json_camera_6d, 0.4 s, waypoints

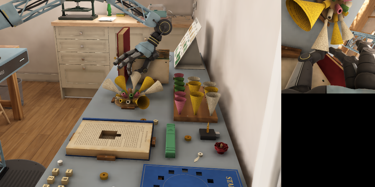R -42 -109 1491, -56 82 9, -71 -42 -56, 0, tips 0 -11 175, 30 95 177, 0 9 178, -30 94 177. Base. Camera 1379, 0 -92 -38
{"arm": {"position": [-0.042, -0.109, 1.491], "rotation": [0.424, 0.384, -0.820, -0.711, -0.419, -0.564], "gripper": 0.000, "thumb": [0.000, -0.011, 0.175], "index": [0.030, 0.095, 0.177], "middle": [0.000, 0.009, 0.178], "ring": [-0.030, 0.094, 0.177]}, "base": [0.000, 0.000, 0.000]}

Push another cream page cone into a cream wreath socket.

{"arm": {"position": [-0.042, -0.112, 1.494], "rotation": [0.424, 0.377, -0.823, -0.708, -0.429, -0.561], "gripper": 0.000, "thumb": [0.000, -0.003, 0.173], "index": [0.030, 0.094, 0.177], "middle": [0.000, -0.002, 0.173], "ring": [-0.030, 0.094, 0.177]}, "base": [0.000, 0.000, 0.001]}
